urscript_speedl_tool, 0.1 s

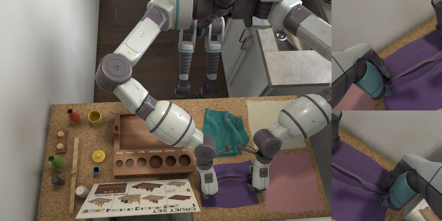R 220 1193 162, 2 100 -1, 10 -1 -99, 16, tips 22 31 153, 30 70 157, 6 66 155. L 419 1193 183, 0 100 -1, -11 1 99, 16, tips 21 -32 153, 30 -71 156, 6 -66 155. Base. Camera 1214, 3 91 41, 100 -3 0

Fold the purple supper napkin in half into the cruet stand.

speedl(in_tool([-0.002, -0.002, -0.008, 0.00, 0.00, 0.00]), a=5) # right
rq_move(237) # right
set_thumb([-0.002, 0.022, 0.010]) # right
set_index([-0.008, -0.011, 0.003]) # right
set_middle([0.000, 0.016, 0.001]) # right
speedl(in_tool([0.000, 0.000, 0.000, 0.00, 0.00, 0.00]), a=5) # left
rq_move(226) # left
set_thumb([0.000, 0.000, 0.000]) # left
set_index([0.000, 0.000, 0.000]) # left
set_middle([0.000, 0.015, 0.000]) # left
set_base([0.000, 0.000, 0.00])
